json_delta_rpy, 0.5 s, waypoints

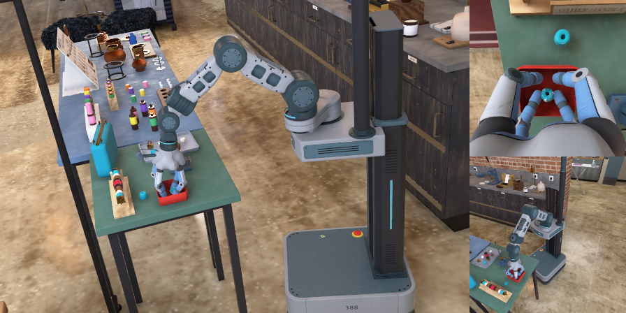R 609 249 28, 17 5 -98, -46 -88 -12, 34, tips 0 -26 158, 26 0 158, 0 27 158, -28 0 158. Base. Camera 173 1872 1013, 10 -87 -47, -99 -5 -12

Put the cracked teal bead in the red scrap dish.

{"arm": {"position": {"x": -0.4, "y": 0.5, "z": 0.4}, "rotation": {"roll": 0.0, "pitch": -0.1, "yaw": 0.0}, "grip": 0.20, "thumb": {"thumb_x": 0.0, "thumb_y": -9.0, "thumb_z": 0.0}, "index": {"index_x": 9.0, "index_y": 0.0, "index_z": 0.0}, "middle": {"middle_x": 0.0, "middle_y": -10.0, "middle_z": -8.0}, "ring": {"ring_x": 11.0, "ring_y": 0.0, "ring_z": -8.0}}, "base": {"forward": 0.3, "left": 0.0, "turn_left": 0.0}}
